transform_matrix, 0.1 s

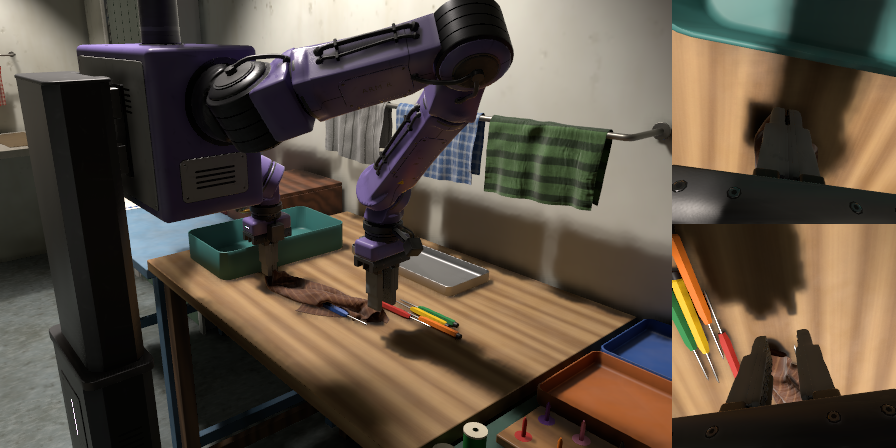R 325 -232 68, 0 0 -100, -100 -5 0, 26. L 283 90 35, 1 0 -100, 100 -1 1, 2. Base. Camera -330 -939 536, 58 75 -32, 79 -62 -1
right matrix: 0.052 -0.999 0.002 0.325 -0.999 -0.052 0.000 -0.232 0.000 -0.002 -1.000 0.068; gripper: 0.026
left matrix: 0.013 1.000 0.007 0.283 1.000 -0.014 0.005 0.090 0.005 0.007 -1.000 0.035; gripper: 0.002
base: 0.000 0.000 0.000

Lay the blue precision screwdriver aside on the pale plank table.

right matrix: 0.074 -0.997 0.002 0.310 -0.997 -0.074 0.000 -0.191 0.000 -0.002 -1.000 0.067
left matrix: 0.013 1.000 0.007 0.283 1.000 -0.013 0.004 0.090 0.005 0.007 -1.000 0.035; gripper: 0.003
